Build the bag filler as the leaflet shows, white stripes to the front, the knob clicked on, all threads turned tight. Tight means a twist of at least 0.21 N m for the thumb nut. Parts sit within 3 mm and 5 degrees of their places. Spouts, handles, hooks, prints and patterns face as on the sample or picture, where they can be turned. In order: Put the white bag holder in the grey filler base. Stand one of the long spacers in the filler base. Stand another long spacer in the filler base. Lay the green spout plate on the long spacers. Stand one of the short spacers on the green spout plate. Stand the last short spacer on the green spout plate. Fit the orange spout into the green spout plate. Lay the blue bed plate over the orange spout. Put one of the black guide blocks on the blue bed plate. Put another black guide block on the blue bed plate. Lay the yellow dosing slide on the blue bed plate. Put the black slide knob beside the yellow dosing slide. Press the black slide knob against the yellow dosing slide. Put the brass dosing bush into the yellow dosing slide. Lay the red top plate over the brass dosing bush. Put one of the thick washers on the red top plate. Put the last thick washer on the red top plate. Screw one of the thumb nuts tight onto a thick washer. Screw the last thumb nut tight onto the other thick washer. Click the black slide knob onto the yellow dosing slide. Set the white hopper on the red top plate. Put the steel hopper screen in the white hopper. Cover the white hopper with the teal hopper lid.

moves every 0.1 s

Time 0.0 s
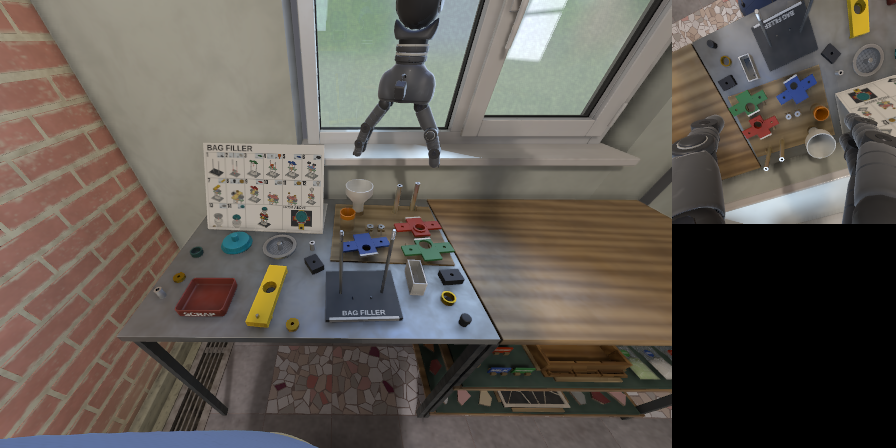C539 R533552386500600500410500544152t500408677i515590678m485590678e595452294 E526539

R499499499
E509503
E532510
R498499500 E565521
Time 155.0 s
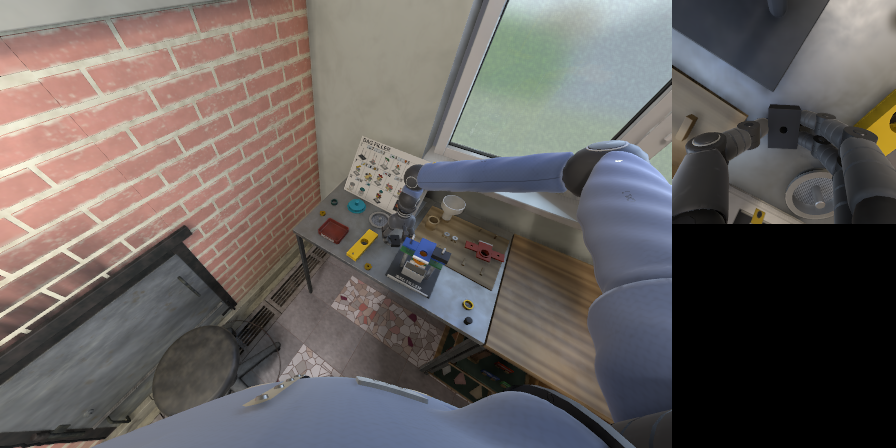C550 R566717409500600500400500508034t500471676i515527678m485527678e633572347 E502550

R499475499500496500500
R499467499500492500500
R499456500500487500500
R499449499499484499500
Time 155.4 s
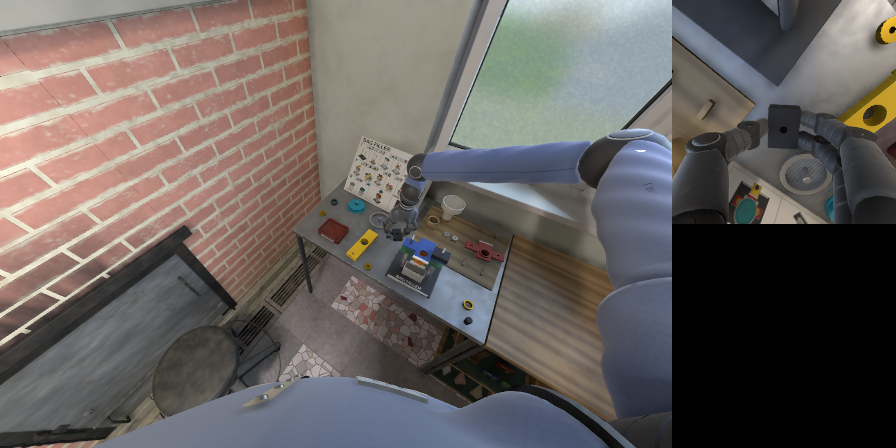C550 R566706409500600501400500499034t500471676i515527678m485527678e637565346 E502550

R499446498499484499500
R499445496499483500500e508465496
R500445493499482500500
R500445489500482500500
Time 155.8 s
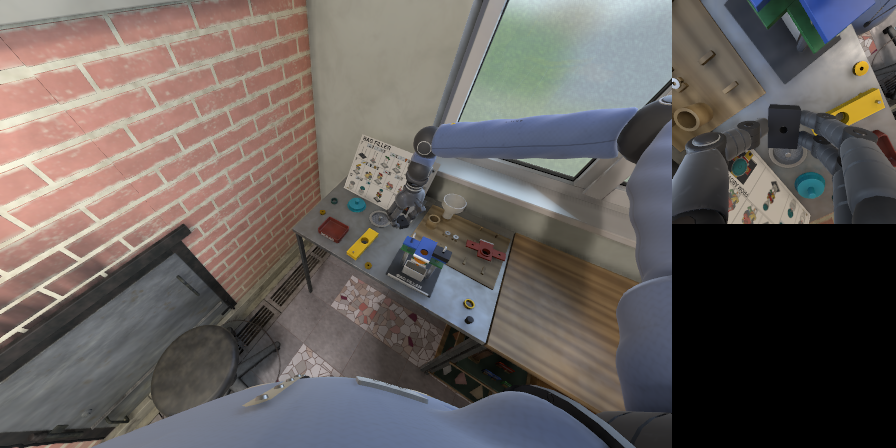C550 R566682408500600500403500475034t500471676i515527678m485527678e641548344 E502550

R499446484500482500500
R499450478499481499500e512469488
R500455470499481499500e511471487
R500460464499481499500
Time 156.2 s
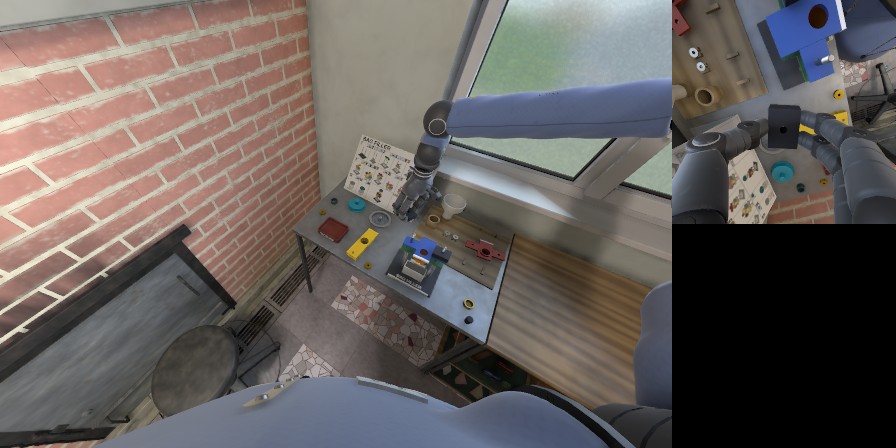C550 R566661401500600501414500450034t500471676i515527678m485527678e646535338 E502550

R501468456499481500500
R500475454499481500500e520485478
R501488458499481500500e511481484
R500501465499481499500e506484490
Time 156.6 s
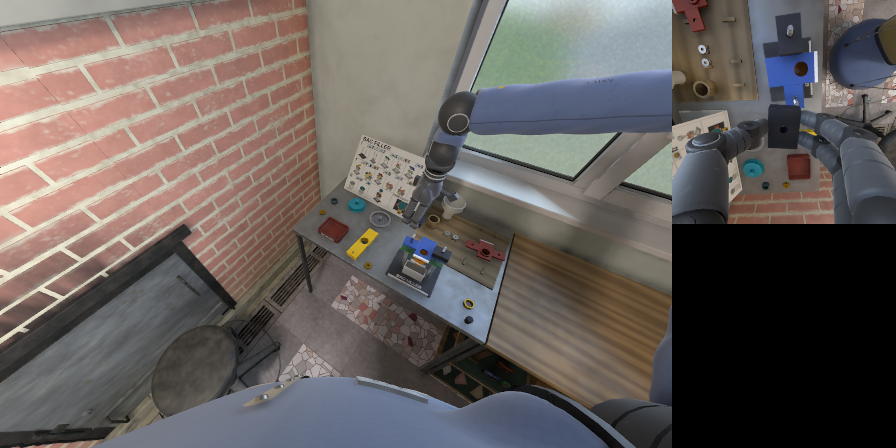C550 R567649382500600501433501425034t500471676i515527678m485527678e653527329 E502550

R498509479499486500500e501497497
R498512491499492500500
R499507498499497500500
hold
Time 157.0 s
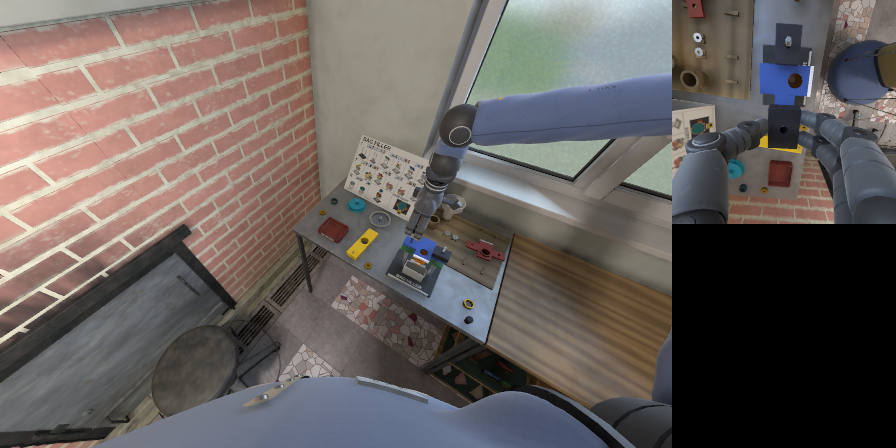C550 R567653377500600500445500417034t500471676i515527678m485527678e654526329 E502550

hold
hold
hold
hold
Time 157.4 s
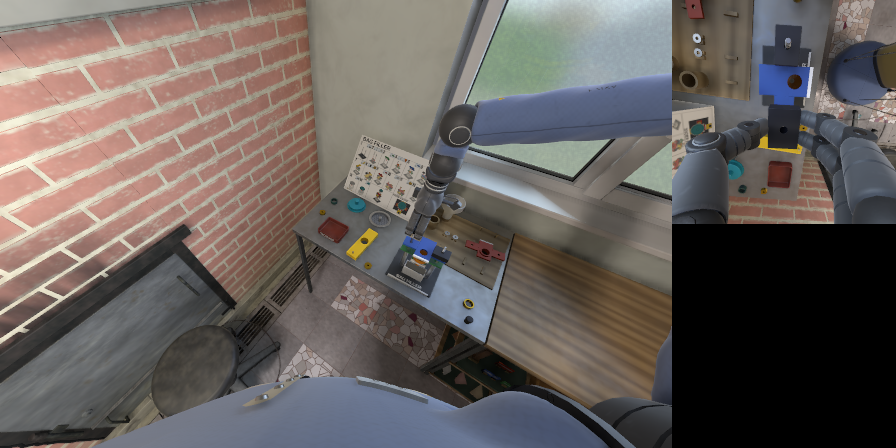C550 R567653377500600500445500417034t500471676i515527678m485527678e654526329 E502550

hold
hold
R499499499
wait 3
R499502499
R499506499499500501500
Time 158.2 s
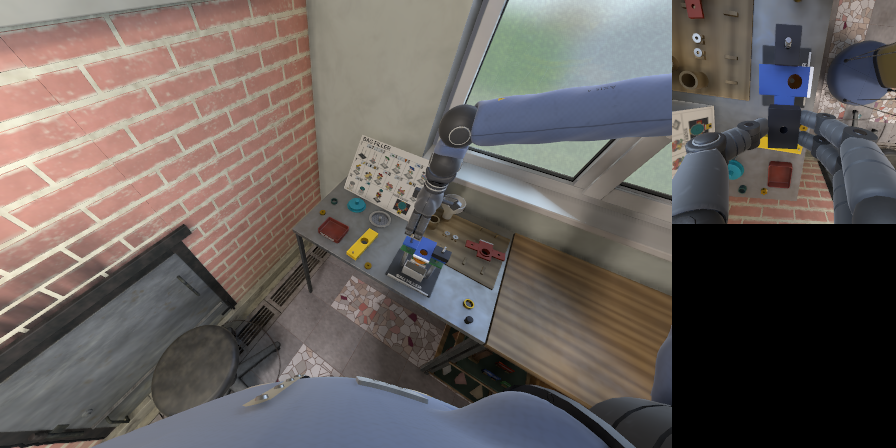C550 R567654377500600500445500417034t500471676i515527678m485527678e654527329 E502550

R500507499
R500506500
R499505499
R498503499
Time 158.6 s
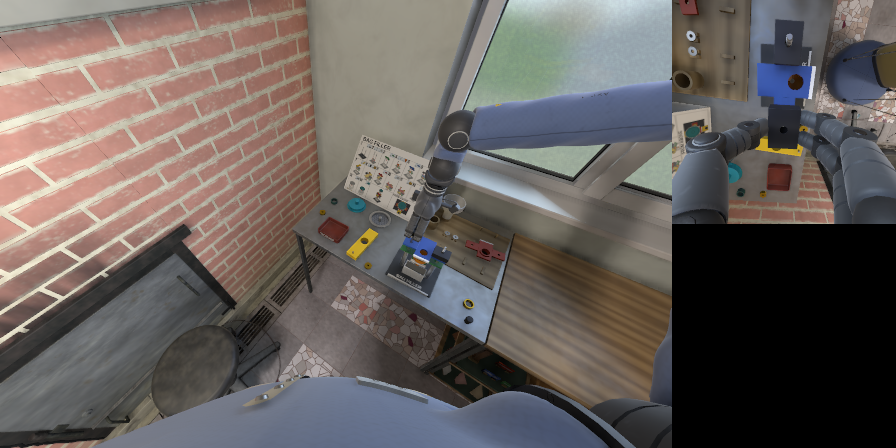C550 R567657377499600499445499417034t500471676i515527678m485527678e654529329 E502550

R499502499
R499502499
R499501498
hold
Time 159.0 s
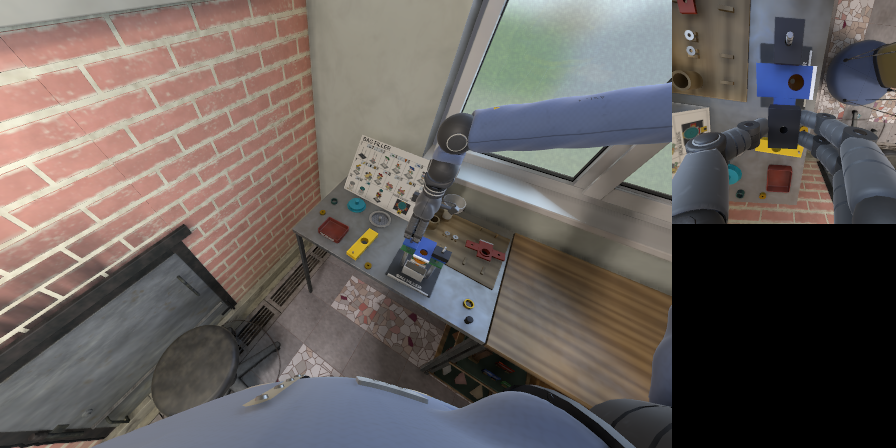C550 R567659377499600499445499417034t500471676i515527678m485527678e654530330 E502550

hold
hold
R498503499
R499508499
R499510499
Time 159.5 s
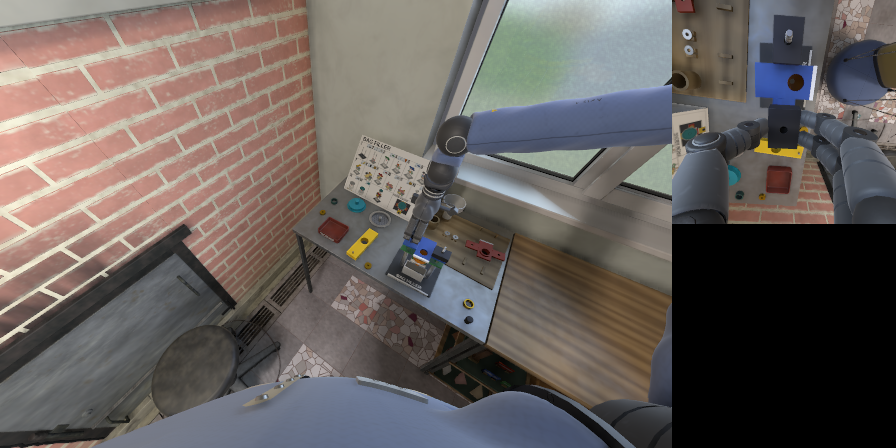C550 R567661377499600499445499417034t500471676i515527678m485527678e654531330 E502550

R499509500
R499507499
R499504499
R499501499
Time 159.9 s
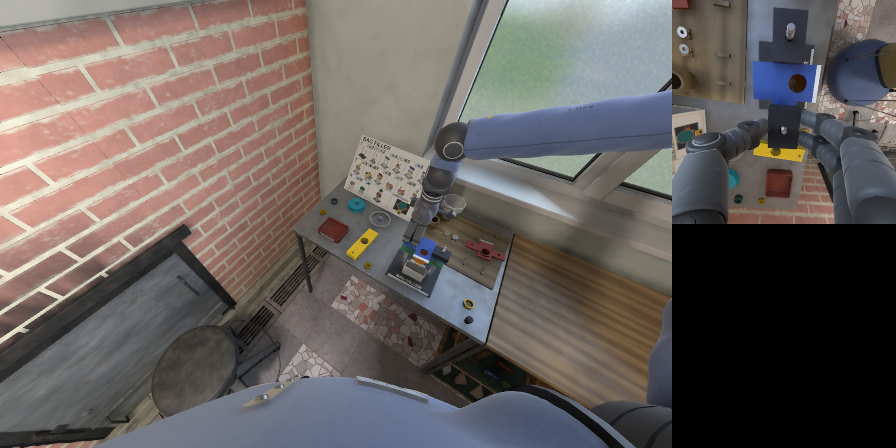C550 R567664377499600499445499417034t500471676i515527678m485527678e653533331 E502550

hold
hold
R499503499e500501500
R499507499e498503502
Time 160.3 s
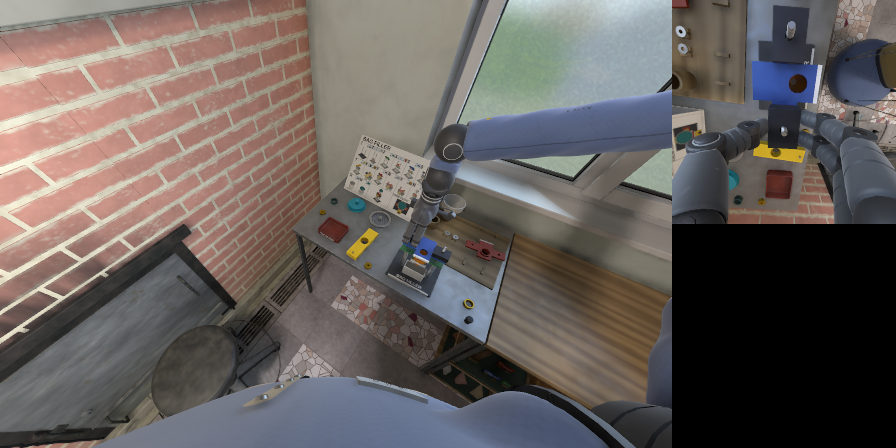C550 R567666377499600499445499417034t500471676i515527678m485527678e653533331 E502550

R498510499
R498510499
R499509499
R500505499
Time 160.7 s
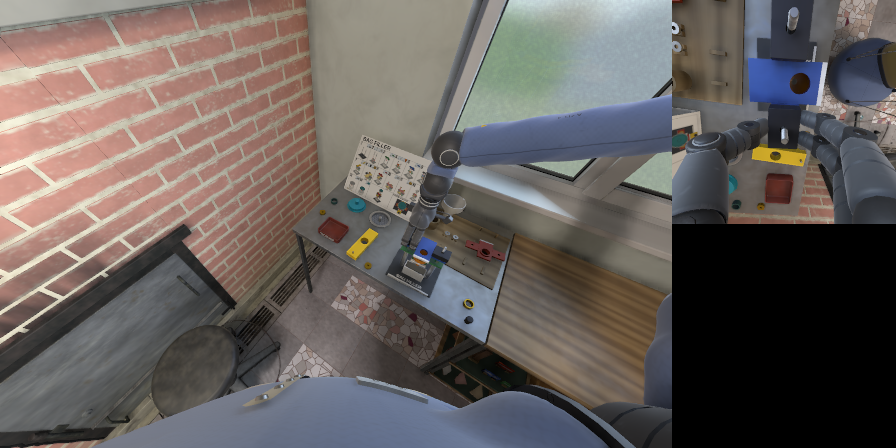C550 R567670377499600499445499417034t500471676i515527678m485527678e652536332 E502550

R499502498
hold
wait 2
Rt500511497i500491498m500491498
Rt500499500i500499500m500499500
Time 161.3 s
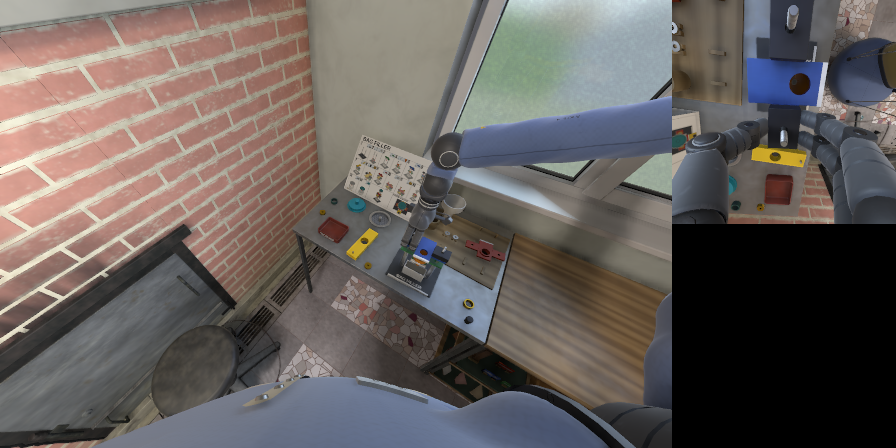C550 R567671377499600499445499417035t500470676i515528679m485528678e652536332 E502550

Rt500498500i500501500m500501500
Rt500498500i500503500m500503500
Rt500498500i500504500m500504500
Rt500496500i500506500m500505500
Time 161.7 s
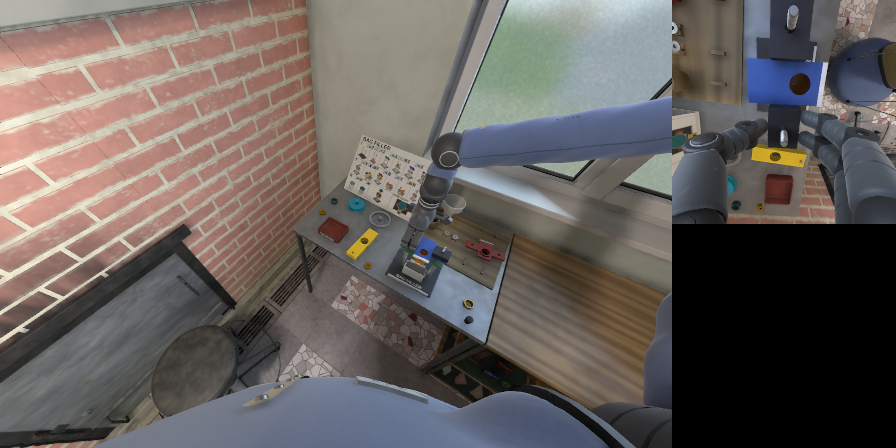C550 R567671377499600499445499417042t500467677i515531679m485531678e652536332 E502550

Rt500497500i500504500
hold
hold
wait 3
R499492499t500492500i500508500m500508500
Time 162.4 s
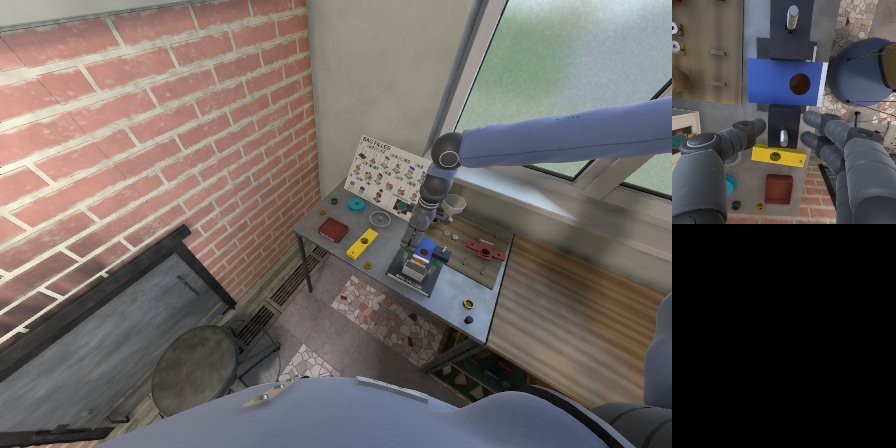C550 R567670377499600499445499417047t500464677i515534679m485534678e652536332 E502550

R499484499
R499472499
R497467500500499500500e503483494
R486474505500489500500e492484505
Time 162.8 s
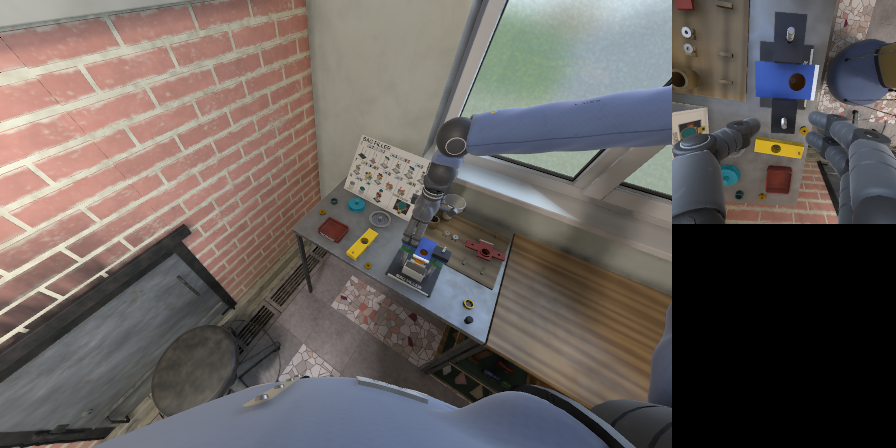C550 R566659377499600500446499416062t500457677i515542679m485541678e654531330 E502550

R473490509500478500500e480491518
R462508514500472499500
R458521517500471499500
R456528517501471500500
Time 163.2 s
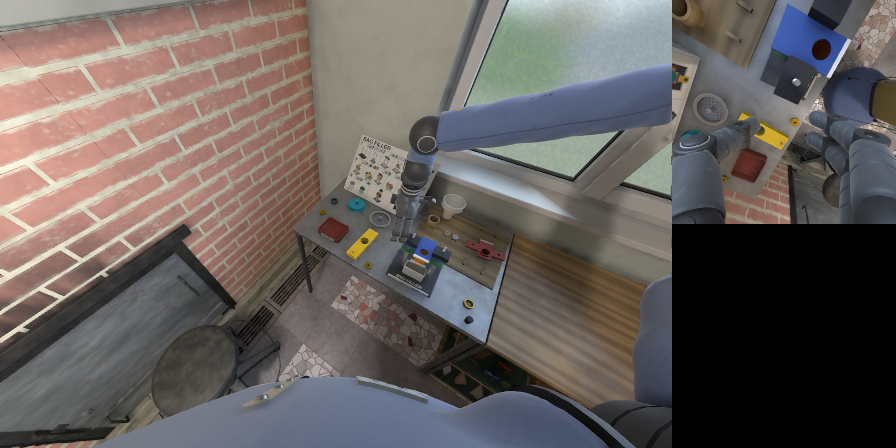C550 R553663383500600499479499402062t500457677i515542679m485542678e641530342 E502550

R458529516501473500500e461513531
R459530515501473500500
R459531515501473500500
R462534514501473501500
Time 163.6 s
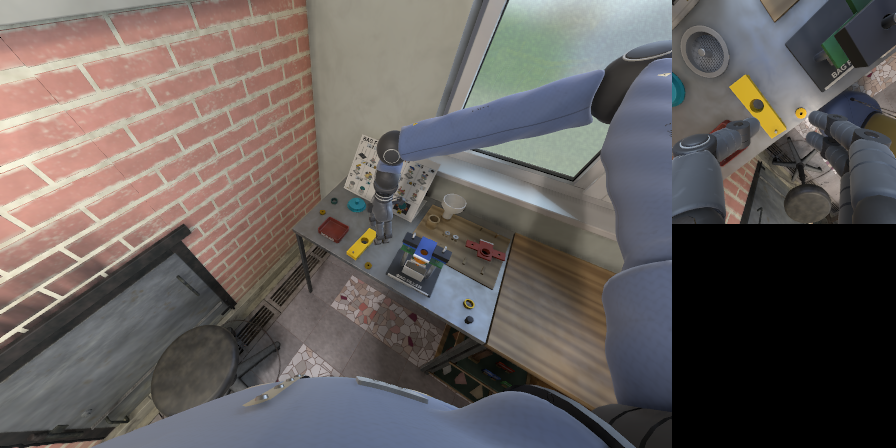C550 R534678391500600499524499403062t500457677i515542679m485542678e622536355 E502550

R464537513501472501500
R469541512502471500500e461522520
R474544510502472500500e463523517
R482542506501475500500e476529511
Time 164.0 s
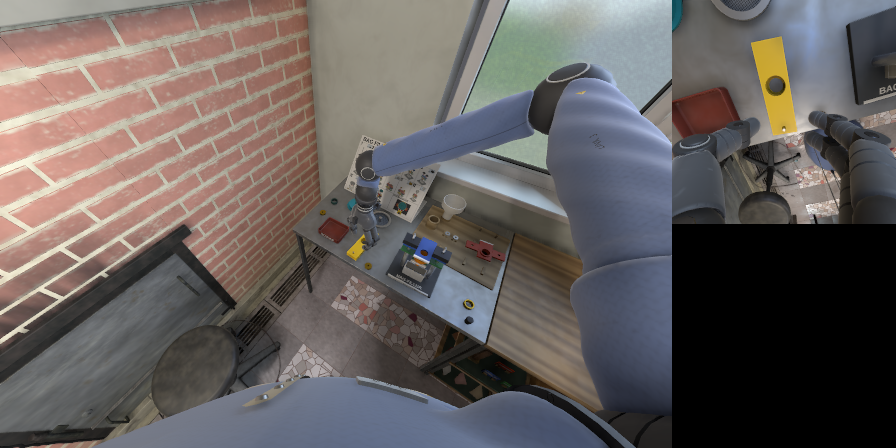C550 R523694395500600499558499418063t500457677i515542679m485542678e605545364 E502550

R490537502501479500500
R496527500501485501500e499531500
R499516500501491501500e504522498
R501509499501496500500
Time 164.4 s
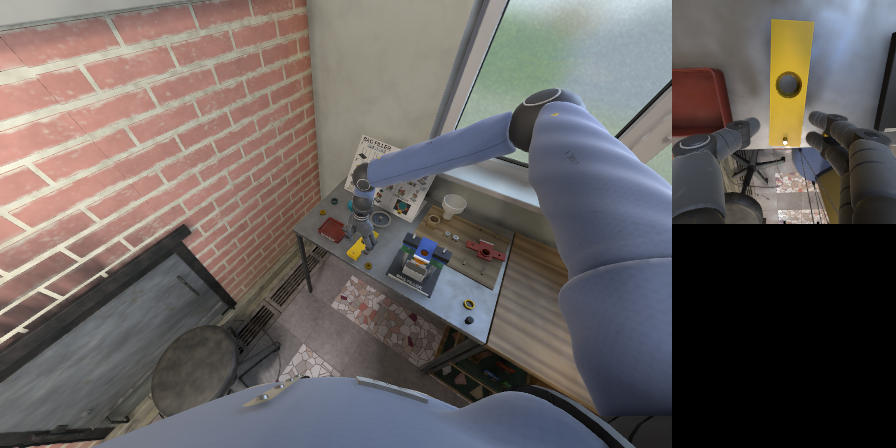C550 R521707396500600499576500435063t500457677i515542679m485542678e602556365 E502550

hold
hold
hold
hold
hold
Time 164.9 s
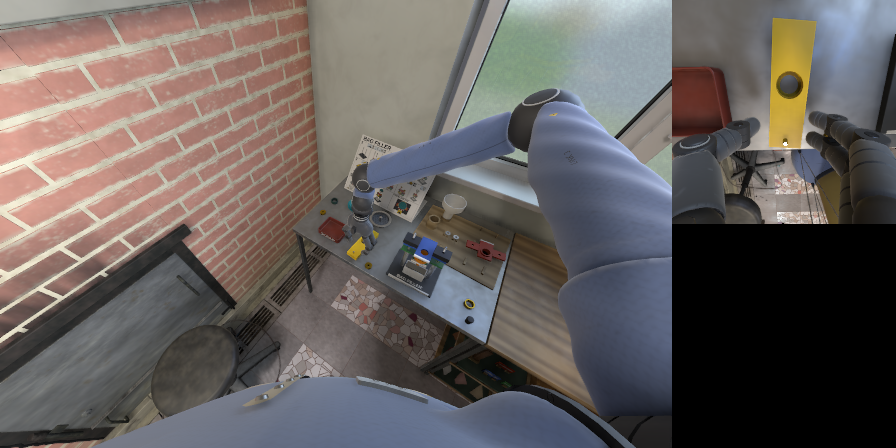C550 R521707396500600500576500435063t500457677i515542679m485542678e602556366 E502550

hold
R501503499
R503507499t500501500i500499500m500499500
R503511499t500504499i500496499m500496499
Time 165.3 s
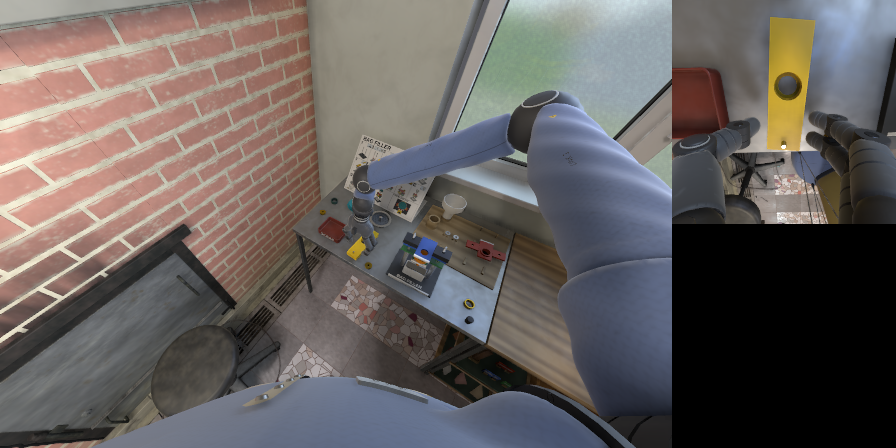C550 R522709396500600500576500435062t500457677i515542679m485542678e602557365 E502550

R501511500t500501500i500499500m500499500
R499511499t500501500i500499500m500499500
R498509499
R499505499
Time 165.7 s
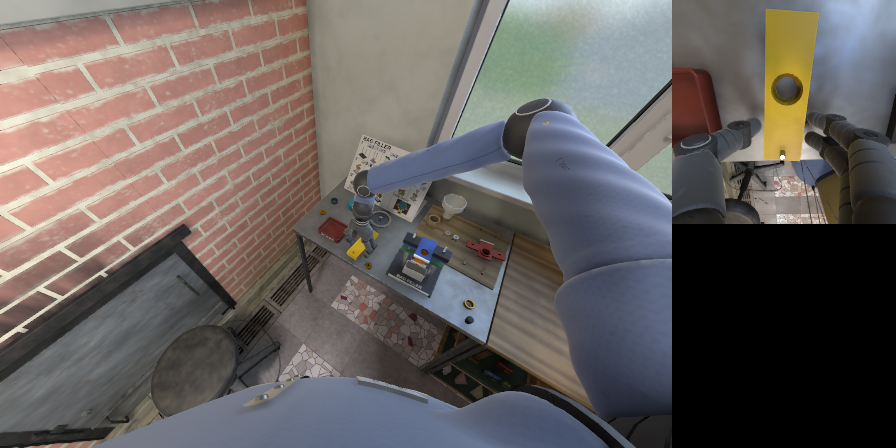C550 R522713396500600500576500435059t500459676i515540678m485540678e601561365 E502550

hold
hold
R499498499t500504500i500495500m500496500
Rt500505500i500494500m500495500
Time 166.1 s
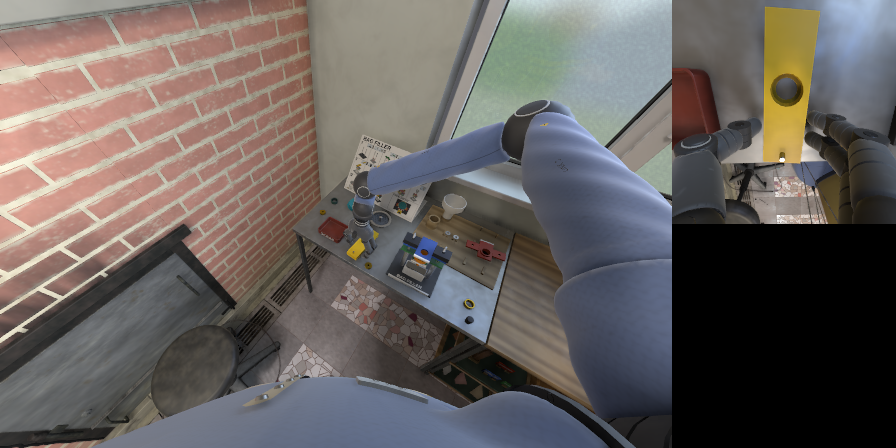C550 R522714396500600500576500435059t500459676i515540678m485540678e601561365 E502550

Rt500505500i500494500m500495500
Rt500505500i500494500m500495500
Rt500500501i500499500m500495500
Rt500505499i500496499m500496499
Rt500516495i500488496m500489497
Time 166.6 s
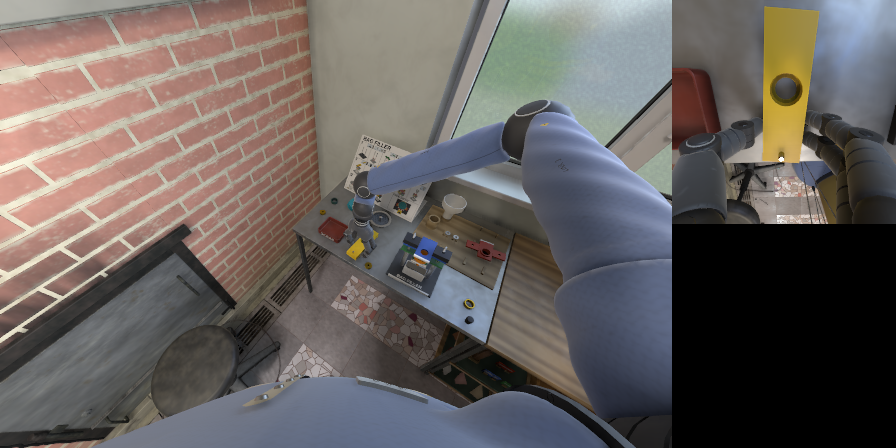C550 R522714396500600500576500435048t500464677i515534678m485534678e601561365 E502550

Rt500526491i500480494m500482495
Rt500528490i500478493m500480494
Rt500528491i500478494m500479494
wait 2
R499491499
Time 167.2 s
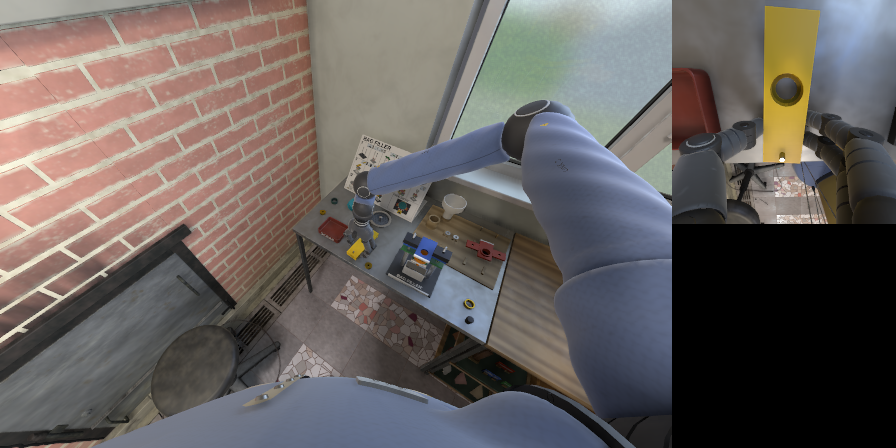C550 R522714396500600500576500435046t500465676i515534678m485534678e601561365 E502550

R499483499
R499472499
R499464498499499500500
R499453499e508470498
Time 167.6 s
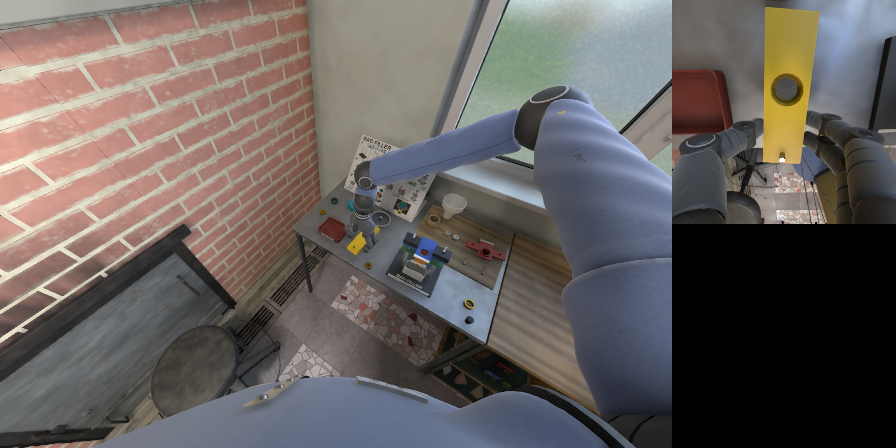C550 R522702396500600500576500435046t500465676i515534678m485534678e604555365 E502550

R499446499500499500500e508464497
R501442498500498500500e509462495
R504442496e514464492
R510446490500498499500e517468489
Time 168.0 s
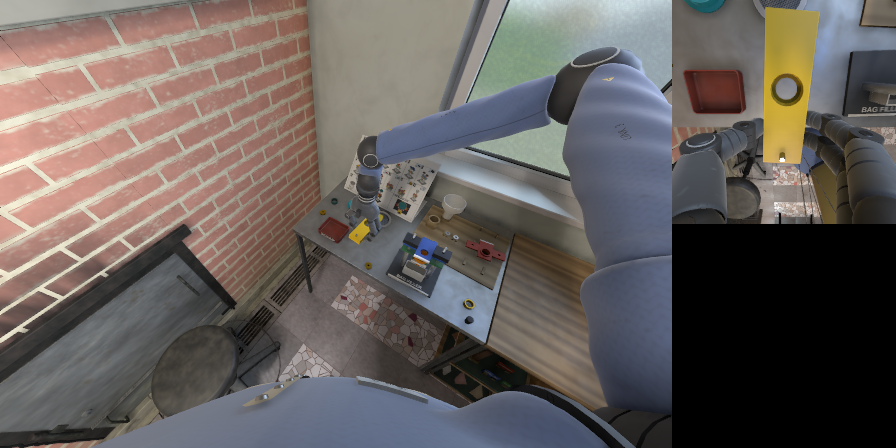C550 R524679395500600500578500437046t500465676i515534678m485534678e609539362 E502550

R516444488500498499500e523463485
R522451481e527469482
R528456477499498500500e534472477
R533464474e537477474
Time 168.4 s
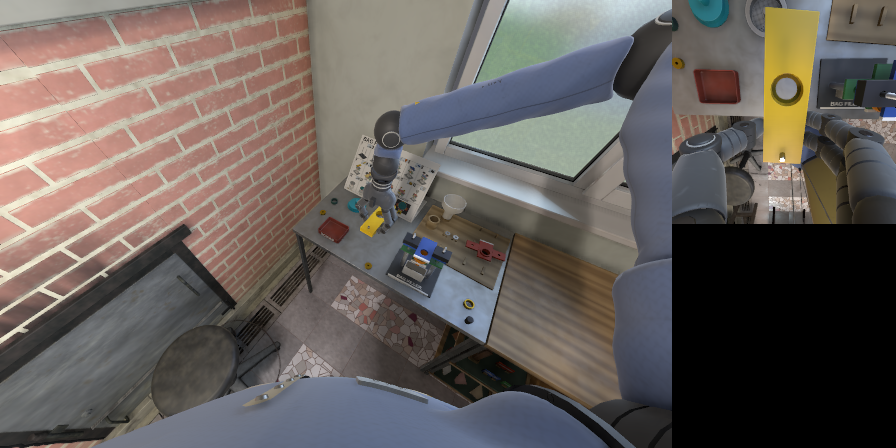C550 R534659387499600500580501439046t500465676i515534678m485534678e621525354 E502550

R538469471499498499500e542480470
R540476468e541487469
R542480467500498499500e544490465
R543484467e545494462
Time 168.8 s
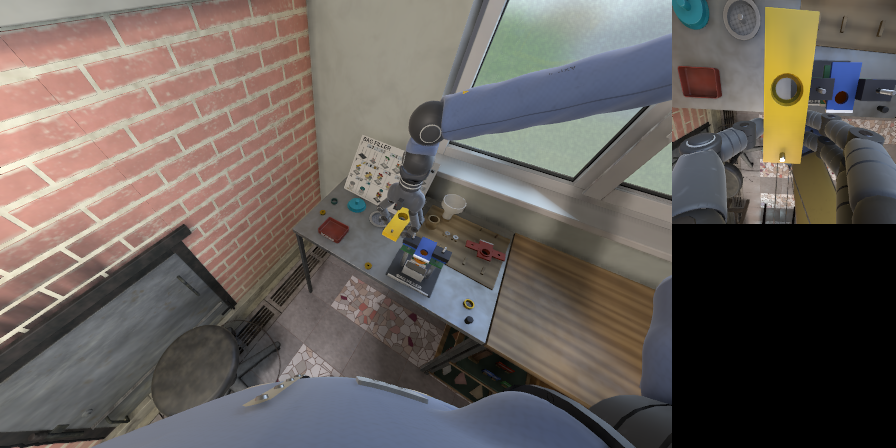C550 R551650374500600501581501441046t500465676i515534678m485534678e639518340 E502550

R544488465499498499500e545499460
R542498466499498500500e540503461
R539508469499498500500e537510464
R528521477499498499500e527517477
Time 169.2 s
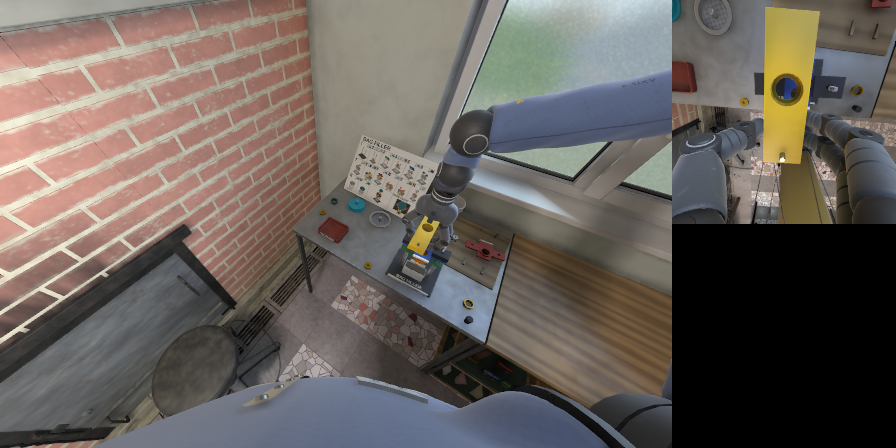C550 R568651361499600500583501444046t500466676i515534678m485534678e656518324 E502550

R517530485e514522491
R507528494500499499500
R501518498e506520499
R499507498e505515498
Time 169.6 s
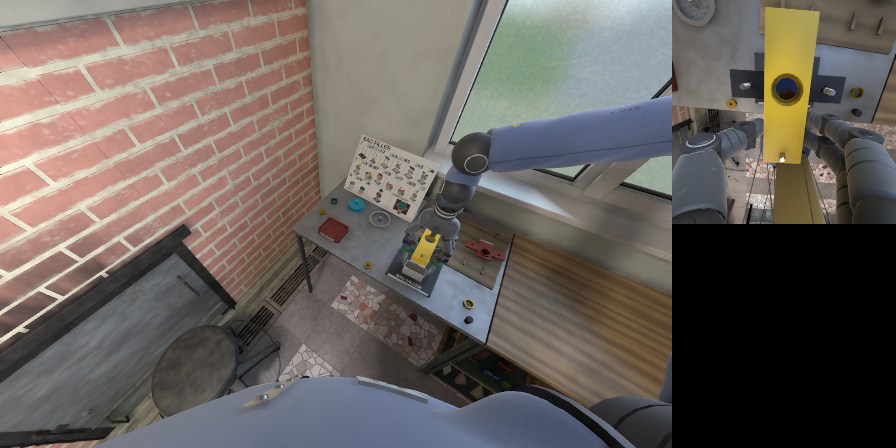C550 R571662359500600499583500445046t500465676i515534678m485534678e659526322 E502550

hold
hold
hold
hold
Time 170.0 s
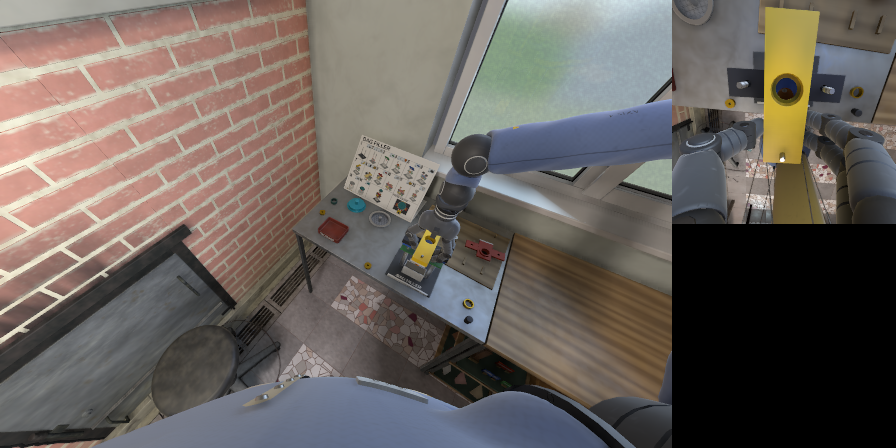C550 R571662359500600500583500445046t500465676i515534678m485534678e660528322 E502550

hold
hold
hold
R499502499501500499500
R499506500
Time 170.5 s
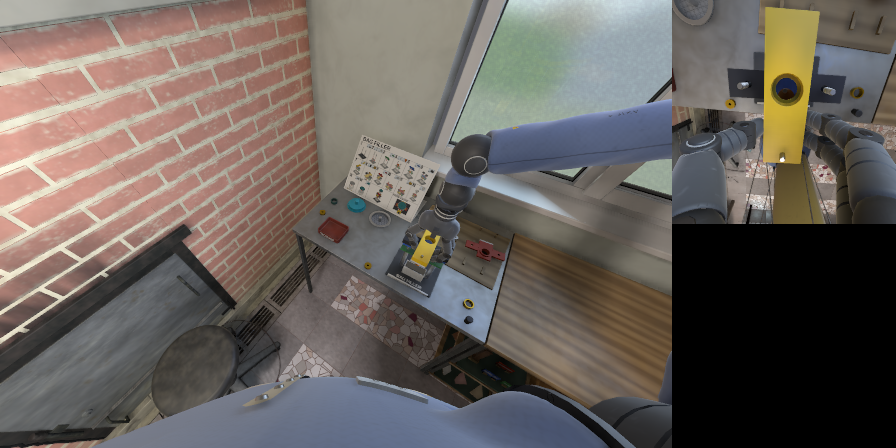C550 R571662359500600500583500445046t500465676i515534678m485534678e660528323 E502550

R498507500
R498506499501500499500
R499504499
R499503499
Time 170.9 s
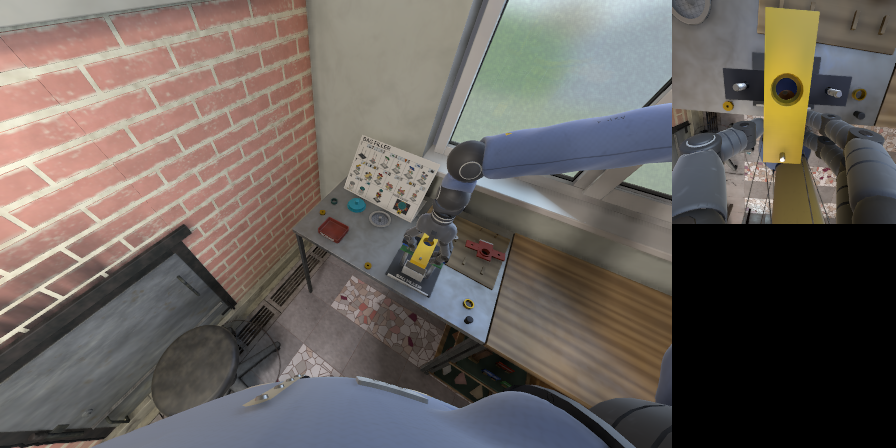C550 R571665359501600501583499445046t500465676i515534678m485534678e659530324 E502550

R499502499
R499502499
R499501499
hold
